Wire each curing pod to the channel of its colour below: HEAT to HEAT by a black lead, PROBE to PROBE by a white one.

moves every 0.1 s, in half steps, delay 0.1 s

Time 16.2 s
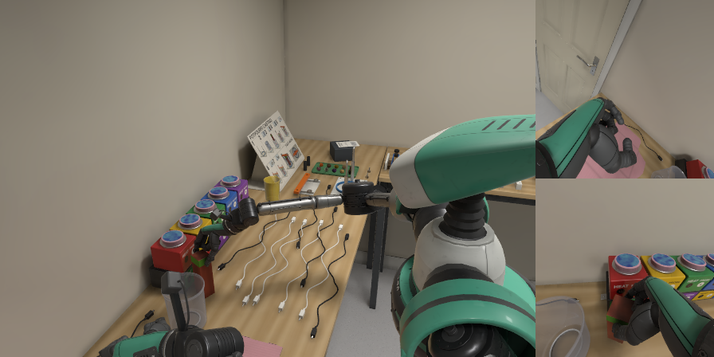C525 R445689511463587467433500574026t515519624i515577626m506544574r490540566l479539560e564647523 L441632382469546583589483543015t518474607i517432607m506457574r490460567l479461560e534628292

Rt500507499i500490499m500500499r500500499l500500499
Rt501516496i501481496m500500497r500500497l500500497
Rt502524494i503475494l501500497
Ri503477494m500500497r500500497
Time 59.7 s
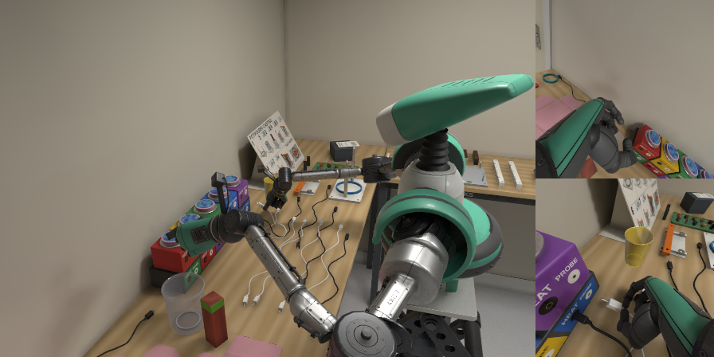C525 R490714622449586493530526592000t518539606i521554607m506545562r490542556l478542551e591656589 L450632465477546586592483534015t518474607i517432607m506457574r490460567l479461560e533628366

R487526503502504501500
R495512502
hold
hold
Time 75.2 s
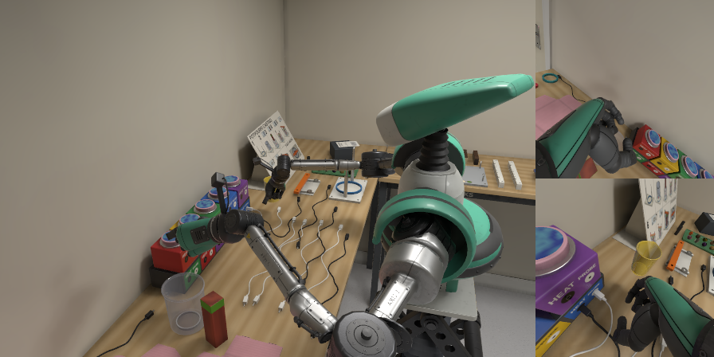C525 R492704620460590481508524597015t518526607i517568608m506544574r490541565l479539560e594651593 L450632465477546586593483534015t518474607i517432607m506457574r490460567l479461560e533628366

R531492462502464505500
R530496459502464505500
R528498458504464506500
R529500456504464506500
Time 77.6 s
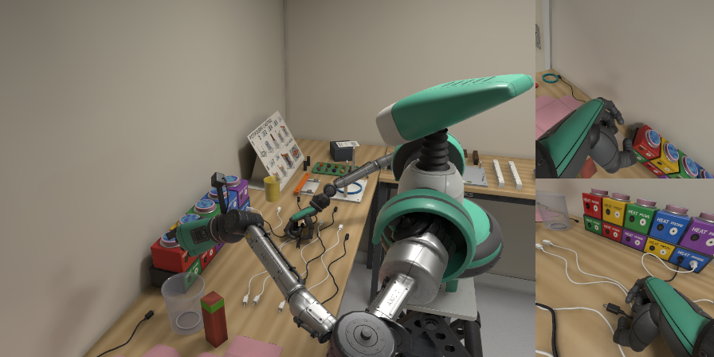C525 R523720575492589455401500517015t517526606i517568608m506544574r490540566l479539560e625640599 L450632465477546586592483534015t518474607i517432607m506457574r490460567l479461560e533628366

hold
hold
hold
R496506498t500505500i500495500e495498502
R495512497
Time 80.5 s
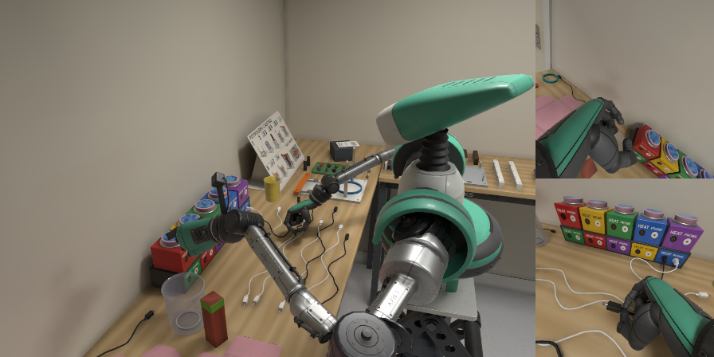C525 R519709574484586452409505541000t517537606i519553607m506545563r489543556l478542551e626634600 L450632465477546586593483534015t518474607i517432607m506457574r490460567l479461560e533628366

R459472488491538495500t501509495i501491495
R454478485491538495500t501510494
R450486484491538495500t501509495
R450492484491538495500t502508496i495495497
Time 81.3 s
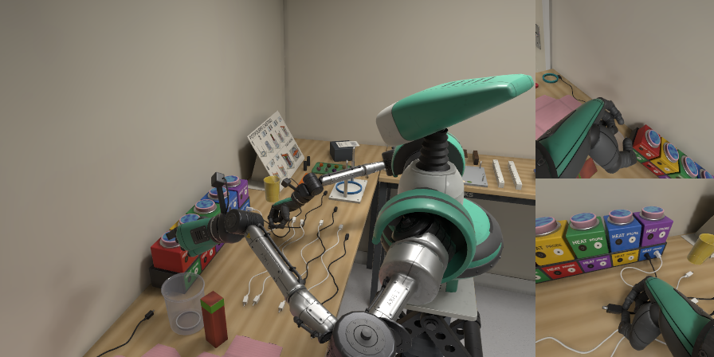C525 R499702568465582455445521581000t515538606i519553608m506545563r489543556l478542551e611652595 L450632465477546586592483534015t518474607i517432607m506457574r490460567l479461560e533628366

R451500482491536495500
R450502484491538495500e431530467
R450506484491538495500
R449508485491536495500
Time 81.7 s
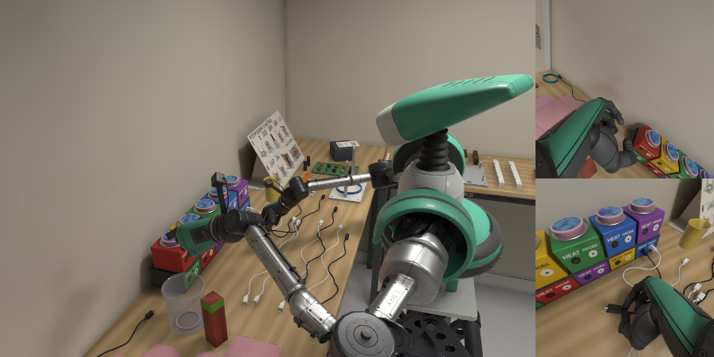C525 R488702564456580460469528591000t515538606i519553608m506545563r489543556l478542551e597660588 L450632465477546586592483534015t518474607i517432607m506457574r490460567l479461560e533628366

R451512486491536495500
R452516489491536495500i501493496
R454524492492536494500t504509495i502492495
R456528493492536494500t504510495i502490495
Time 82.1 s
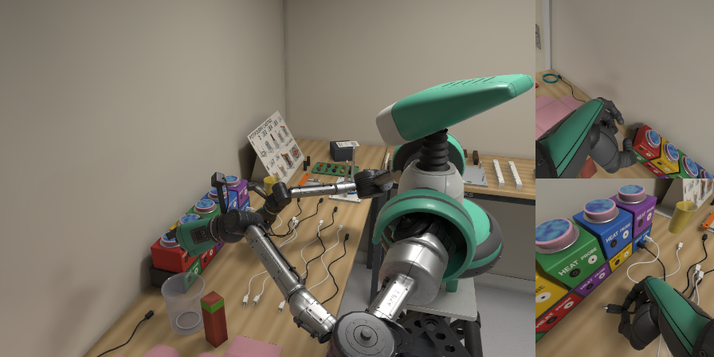C525 R477705561449580467496535593000t515538606i519553608m506545563r489543556l478542551e583665579 L450632465477546586592483534015t518474607i517432607m506457574r490460567l479461560e533628366

R462532496491536495500t504511494i502489493
R464536500491536495500t503513493i501488492
R469540504493530496500t503512494i501489493
R473542504495522497500t504513493
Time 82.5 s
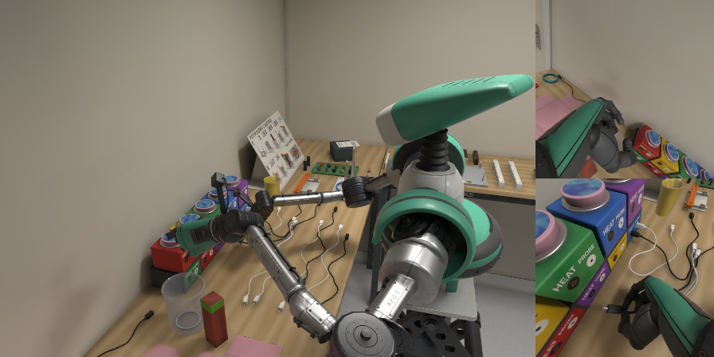C525 R468712561445580477522541588000t515538606i520552608m506545563r489543556l478542551e571666567 L450632465477546586592483534015t518474607i517432607m506457574r490460567l479461560e533628366

R481534506498514499500t504514492i502487491
R488522505
R496512503t503512493i501489493
Rt503508496i501492496
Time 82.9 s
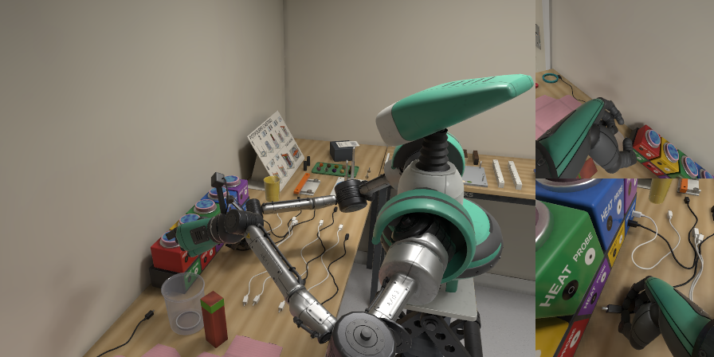C525 R463720562444581481533543584000t515539606i519552608m506545563r489543556l478542551e565666561 L450632465477546586592483534015t518474607i517432607m506457574r490460567l479461560e533628366

Rt503507497i501494497
hold
Ri501493496
hold
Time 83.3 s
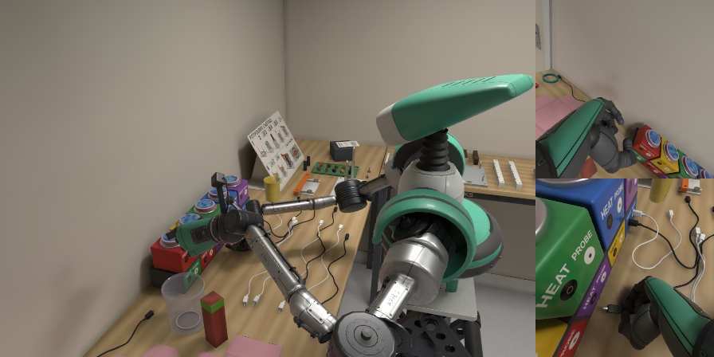C525 R463720562444581481533543584000t515538607i519553609m506545563r489543556l478542551e565666561 L450632465477546586593483534015t518474607i517432607m506457574r490460567l479461560e533628366

hold
R496498503497504496500
R493498505494508490500
R490498506493510487500
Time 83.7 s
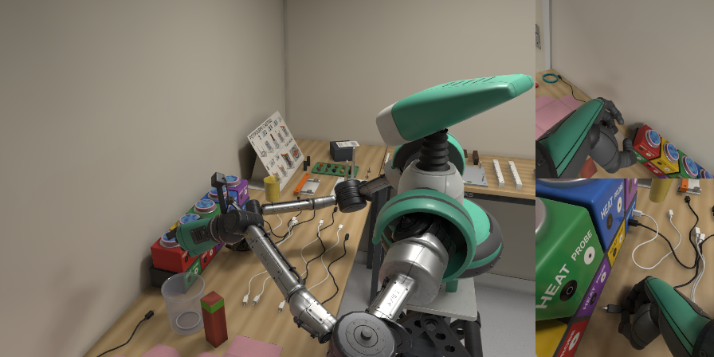C525 R463720563445581481534543584000t515538607i519553609m506545563r489543556l478542551e564665560 L450632465477546586593483534015t518474607i517432607m506457574r490460567l479461560e533628366

R492498507495510488500
R492496507494512490500
R494496504494510490500
R497498501496506494500
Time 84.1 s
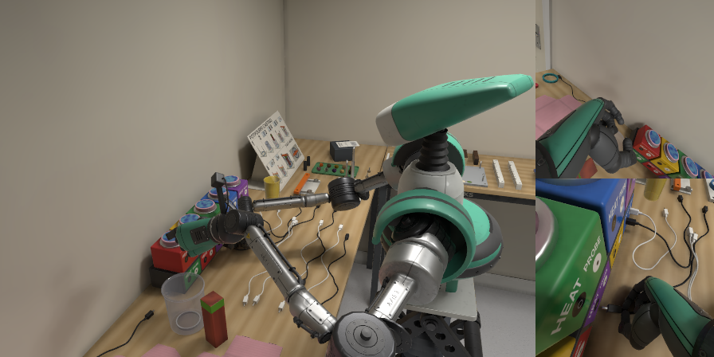C525 R461720564450585481544543579000t515538607i519553609m506545563r489543556l478542551e558660556 L450632465477546586592483534015t518474607i517432607m506457574r490460567l479461560e533628366

hold
hold
hold
R496498503
R491496504
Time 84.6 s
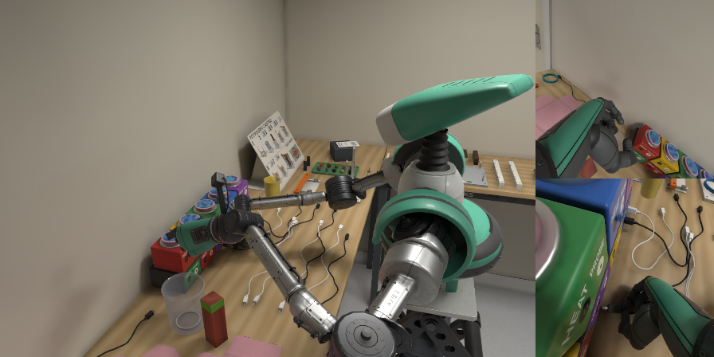C525 R460720564452586481547543577000t515538607i519553609m506545563r489543556l478542551e556658554 L450632465477546586593483534015t518474607i517432607m506457574r490460567l479461560e533628366

R489496503
R489498503
R492498503
R495496502i502492495
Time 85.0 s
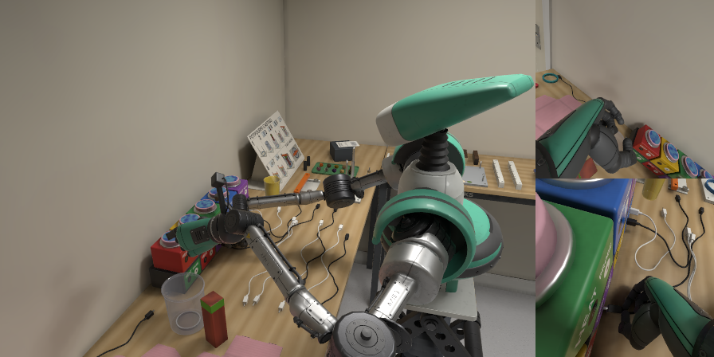C525 R459720565452586481547543577000t515538607i519553609m506545563r489543556l478542551e553656552 L450632465477546586592483534015t518474607i517432607m506457574r490460567l479461560e533628366

R495492502t504509495i502491494
R494488499t504511494i502490493
R495486497t504512493i501489493
R492486498t504513492i501488492
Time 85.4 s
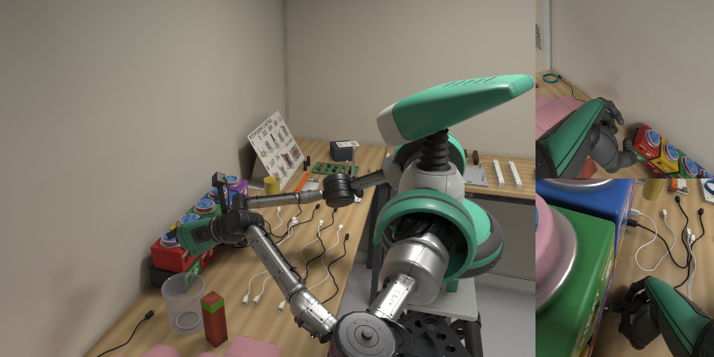C525 R458719565452586481548543577000t515538607i520553608m506545563r489543556l478542551e553655552 L450632465477546586593483534015t518474607i517432607m506457574r490460567l479461560e533628366

Rt505514491i503487491
R493494501
hold
R493496501
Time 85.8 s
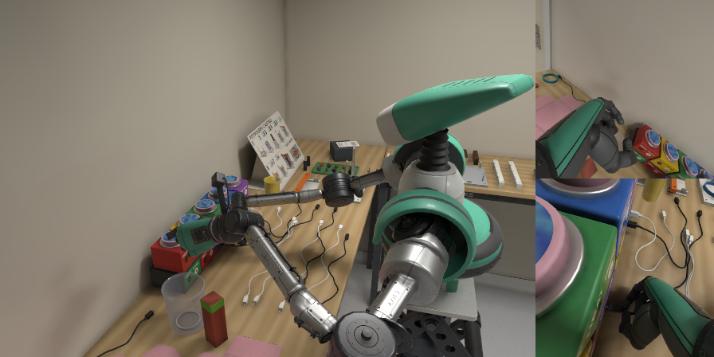C525 R458717565452586481548543577000t514539606i519553608m506545563r489543556l478542551e553655552 L450632465477546586593483534015t518474607i517432607m506457574r490460567l479461560e533628366

hold
hold
R490494502
R485494503
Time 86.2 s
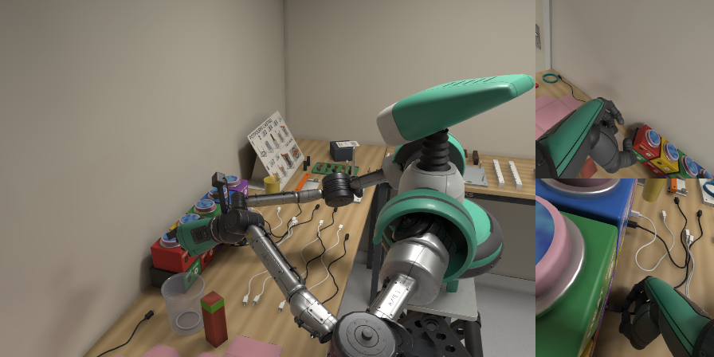C525 R458717565452586481548543576000t514539606i519553608m506545563r489543556l478542551e552655552 L450632465477546586593483534015t518474607i517432607m506457574r490460567l479461560e533628366

R480494503
R481494502
hold
hold
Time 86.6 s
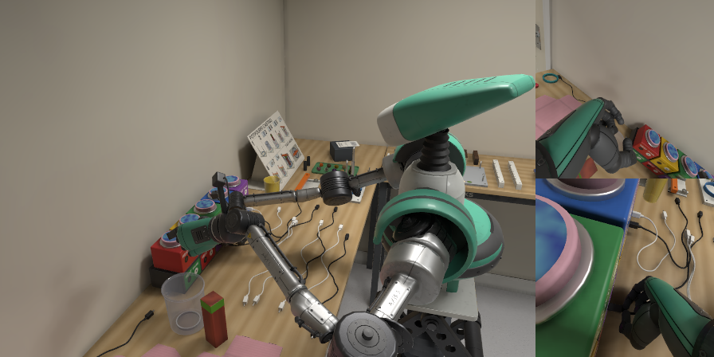C525 R456717565453586481548543576000t514539606i519553608m506545563r489543556l478542551e550652549 L450632465477546586593483534015t518474607i517432607m506457574r490460567l479461560e533628366

R487496503
hold
hold
R498498499
R508498497t505513492i503487492
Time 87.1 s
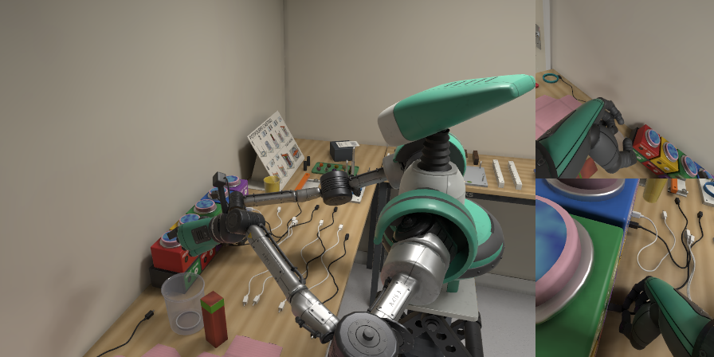C525 R456717565452586481548543576000t514539606i519553608m506545563r489543556l478542551e550652549 L450632465477546586593483534015t518474607i517432607m506457574r490460567l479461560e533628366

Rt504509495i502492495m500500502r500499502l500499501
R504498500t503504498i500498498m500499504r501498506l501499502
R509488500t503494500i499508500m500499509r501497507l501498507
R514478503t502489501i497512499m500500507r500499507l501499505e516506526
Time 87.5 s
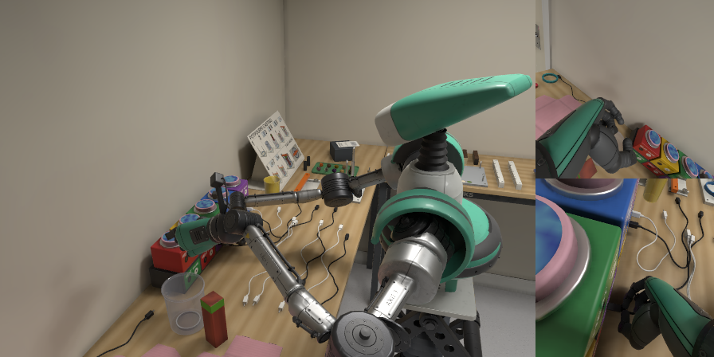C525 R457717565452586481547543577000t516538607i520554608m506544566r490541559l478541553e552655552 L449632465477546586592483534015t518474607i517432607m506457574r490460567l479461560e533628366

R524468506503492504500t501488501i498513499m500500503l500499503
R529456506507484508500t500494500i499506500m500500502r500501503l500500502
R532448503511478510500t500499499m500500502r500500502
R532444498513472514500t499498499i499502500m500500503l500500502
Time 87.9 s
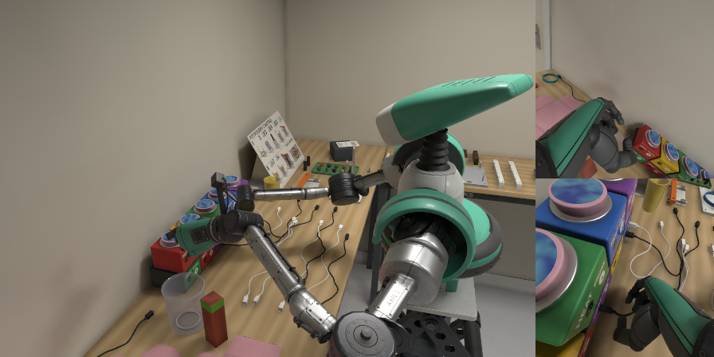C525 R462709566450584481539542582013t518528607i517567607m506544572r490540565l478540558e559659560 L450632465477546586593483534015t518474607i517432607m506457574r490460567l479461560e533628366

R530444493513470514500i500502500
R530446490513470514500
R526444489515470514500
R524444488515470514500e542494541
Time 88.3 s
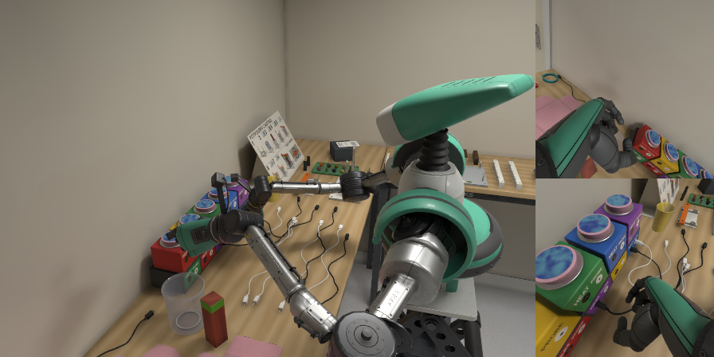C525 R469697564446581478516536592015t517526606i517568607m506544574r490540566l478540559e570662571 L450632465477546586593483534015t518474607i517432607m506457574r490460567l479461560e533628366

R522444487513470514500e536488539
R521444486513470514500e534488535
R520444483513472514500e533490532
R519444480513472514500e530488529
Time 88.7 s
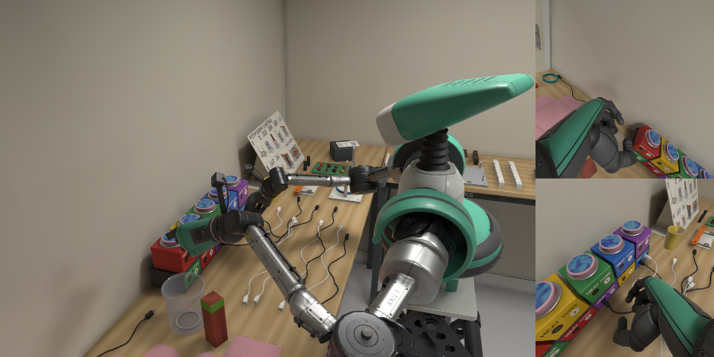C525 R473684561443578474492526596016t517526606i517568607m506544574r490540566l478540559e578660580 L450632465477546586593483534015t518474607i517432607m506457574r490460567l479461560e533628366

R518448482510476512500
R517452484507484508500
R513464488504492505500
R507474495
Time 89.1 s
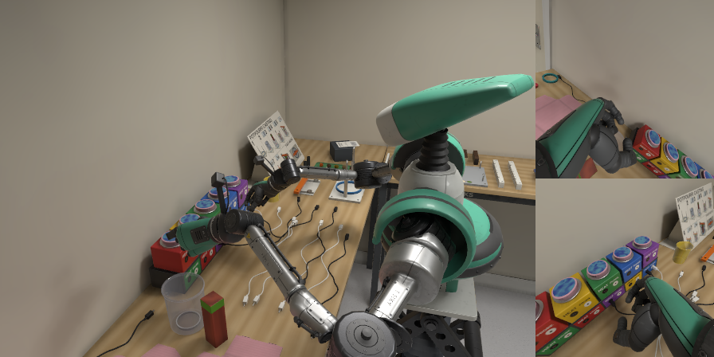C525 R477673557441575471476518595016t517526606i517568607m506544574r490540566l478540559e583658585 L450632465477546586593483534015t518474607i517432607m506457574r490460567l479461560e533628366

R502488496
R501496498
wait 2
B500501500
B501509499
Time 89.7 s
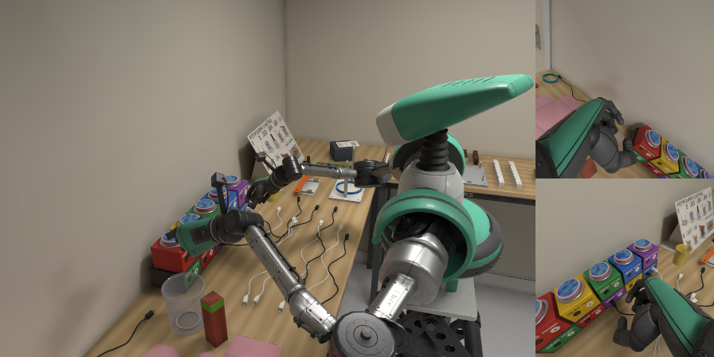C525 R478671557441575471475518595016t517526606i517568607m506544574r490540566l478540559e583657585 L450632465477546586593483534015t518474607i517432607m506457574r490460567l479461560e533628366

B503522498
B504534497
B505540496
B505538496
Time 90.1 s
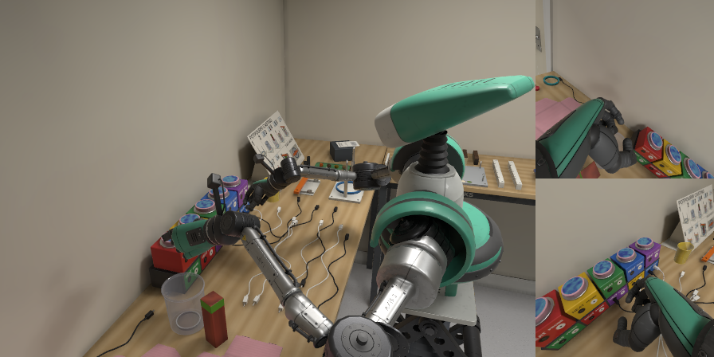C525 R475671551441575470476518595016t517526606i517568607m506544574r490540566l478540559e580657578 L447632460477547586593483534015t518474607i517432607m506457574r490460567l479461560e529628359

B504528497
B502513499
hold
hold
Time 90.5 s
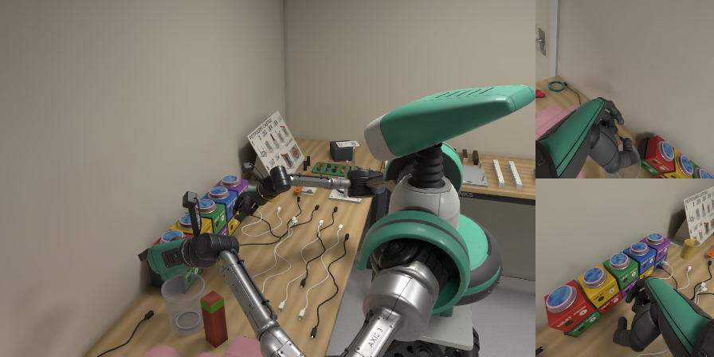C525 R468671538441576472477517596016t517526606i517568607m506544574r490540566l478540559e575657567 L439633446479545586593482532015t518474607i517432607m506457574r490460567l479461560e522628348

hold
hold
hold
hold
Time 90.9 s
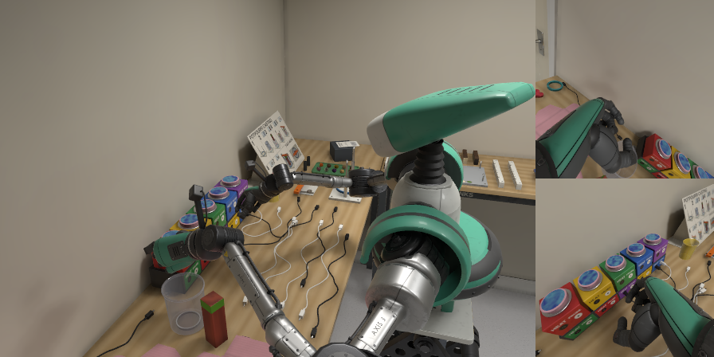C525 R470671541441575471477518596016t517526606i517568607m506544574r490540566l478540559e576657568 L441632450478546586593483533015t518474607i517432607m506457574r490460567l479461560e522628349

hold
hold
hold
R505488491
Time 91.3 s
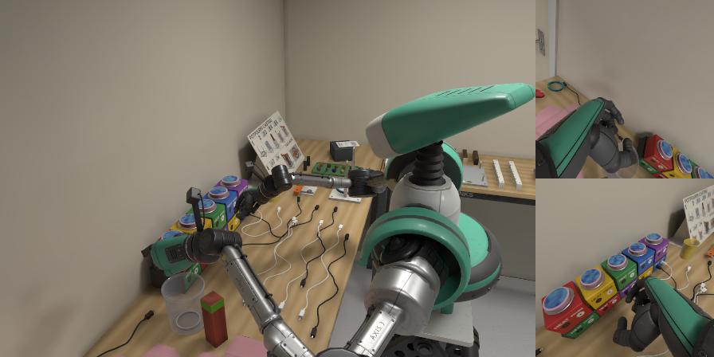C525 R470671540441575471477518596016t517526606i517568607m506544574r490540566l478540559e575657567 L440632449478546586593483533015t518474607i517432607m506457574r490460567l479461560e522628349

R509480478500498500500
R515500463505486498500
R522528453510472498500
R525546452510466498500
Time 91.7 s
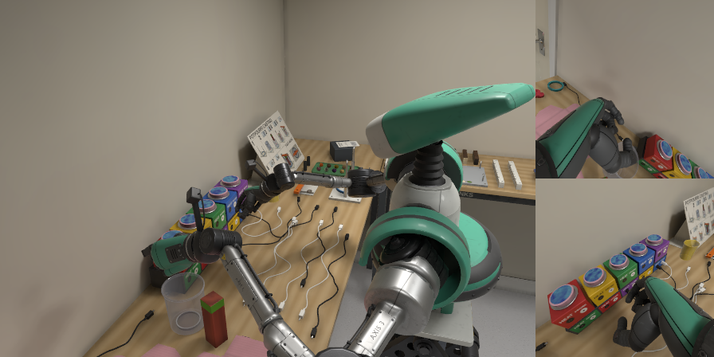C525 R471670536442576470473516595016t517526606i517568607m506544574r490540566l478540559e575657567 L440632449478546586593483533015t518474607i517432607m506457574r490460567l479461560e522628349

R524550454510466498500
R520552452511466497500
R521552450511466497500
R521552450510466498500e520502506
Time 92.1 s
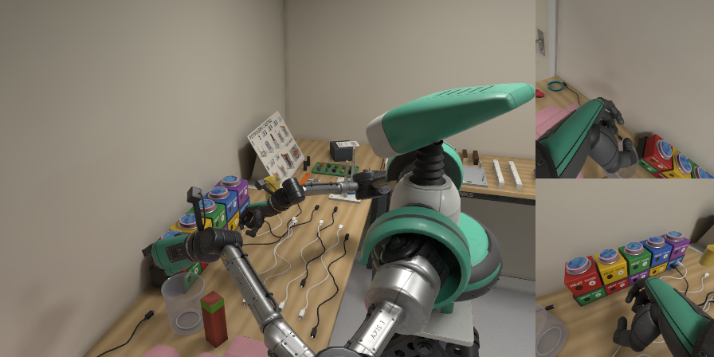C525 R477680525452579463450510586016t517526606i517568607m506544574r490540566l478540559e581660568 L440632449478546586593483533015t518474607i517432607m506457574r490460567l479461560e522628349

R522552453510466498500
R520554456511466497500
R518558460511464497500
R516562461510464498500
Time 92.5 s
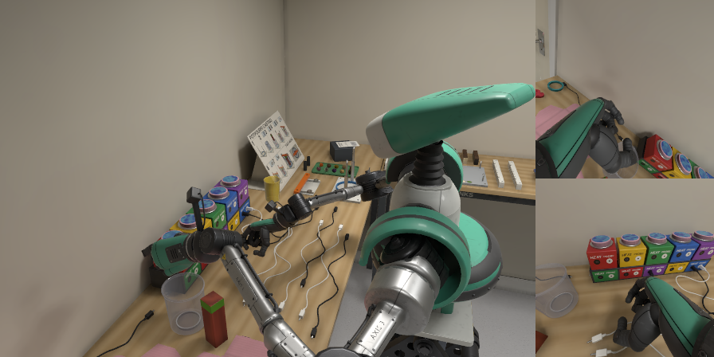C525 R482692515463583458430505571016t517526606i517568607m506544574r490540566l478540559e585661569 L440632449478546586593483533015t518474607i517432607m506457574r490460567l479461560e522628349

R513564466510466498500
R510566471510466498500
R508568479511468497500
R505564487508474497500e496502498
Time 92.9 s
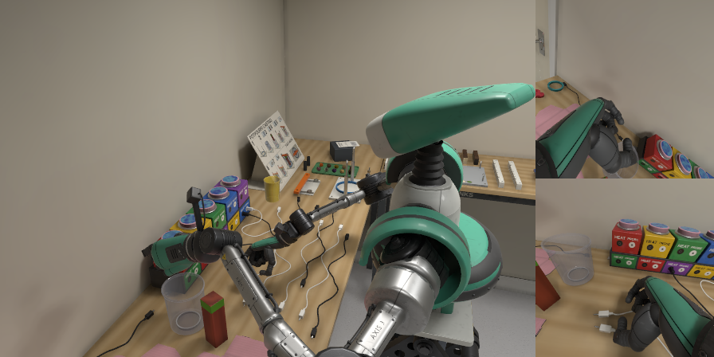C525 R486706507476587457414501550016t517526606i517568607m506544574r490540566l478540559e586663568 L440632449478546586593483533015t518474607i517432607m506457574r490460567l479461560e522628349

R501556494505484498500e495502497
R500542500503492499500
R500526500
hold
